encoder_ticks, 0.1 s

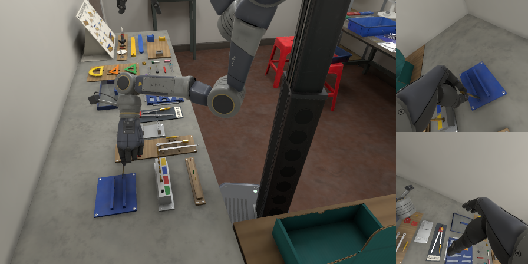R joints -77 65 53 116 -64 -98 -19, 427 -43 469, 0 0 -100, 100 0 0, 96, tips 15 -12 123, 21 106 124, 4 106 125, -13 107 122, -28 104 102. L joints -10 17 -5 67 -34 -96 122, 455 248 96, 14 4 -99, 26 -97 0, 0, tips 15 -36 125, 17 -51 125, 7 -44 70, -10 -40 63, -22 -39 57. Torso joints 766. Base. Camera 187 850 700, 5 -78 -62, -100 -7 0
1169,2791,2647,3366,1320,930,1832,96,15,-12,123,21,106,124,4,106,125,-13,107,122,-28,104,102,1936,2241,1994,2805,1656,959,3439,0,15,-36,125,17,-51,125,7,-44,70,-10,-40,63,-22,-39,57,766,0,0,2048

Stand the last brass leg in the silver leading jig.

1169,2791,2647,3366,1320,930,1832,96,15,-12,123,21,106,124,4,106,125,-13,107,122,-28,104,102,1939,2274,2005,2772,1683,909,3385,0,15,-41,124,17,-48,125,7,-44,71,-10,-40,63,-21,-39,57,766,0,0,2048
